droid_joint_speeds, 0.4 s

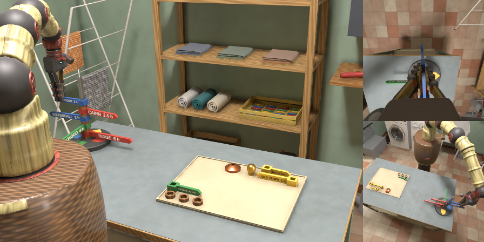R joints -19 69 9 35 0 67 -56, 827 275 1016, 0 0 -100, 97 -26 0, 9. Torso joints 402. Base. Camera -784 -541 1619, 90 17 -39, 17 -99 -4

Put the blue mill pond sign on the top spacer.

[0.00, 0.02, -0.01, -0.01, 0.00, 0.00, 0.00, 1.00, 0.000, 0.000, 0.000, 0.000]
